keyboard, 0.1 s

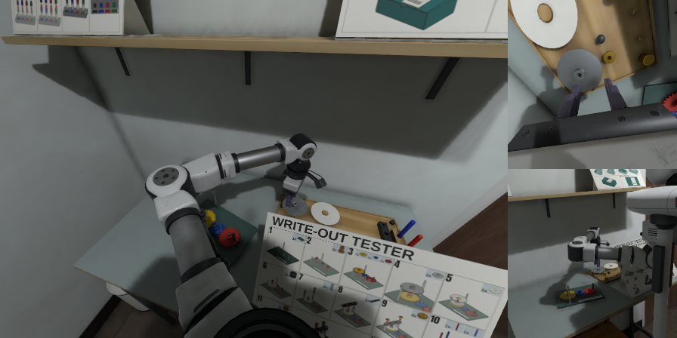R 139 492 437, 0 100 -1, -50 -1 -87, 44. Base. Camera 1475, 0 63 78, 100 0 0

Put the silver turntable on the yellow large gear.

> d6 f1 w3 e5
